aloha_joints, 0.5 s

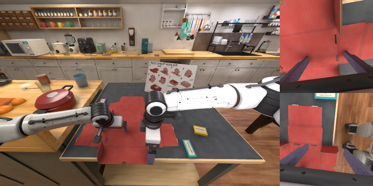R joints 96 23 -100 110 91 -81 3, 379 -48 74, 2 0 -100, -100 9 -2, 128. L joints 74 40 -89 110 56 -79 72, 498 148 18, 36 -1 -93, 2 100 0, 127. Torso joints 393. Base. Head 0 34. Camera 155 0 519, 83 0 -56, 0 -100 0
[1.292, 0.698, -1.553, 1.921, 0.971, -1.372, 1.257, 0.99, 1.668, 0.393, -1.751, 1.928, 1.590, -1.409, 0.044, 1.00, 0.393, 0.000, 0.000, 0.000, -0.001, 0.600]

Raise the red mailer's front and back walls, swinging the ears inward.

[1.285, 0.695, -1.562, 1.909, 0.972, -1.364, 1.252, 1.00, 1.659, 0.387, -1.795, 1.928, 1.555, -1.364, -0.013, 1.00, 0.389, 0.000, 0.000, 0.000, -0.001, 0.600]
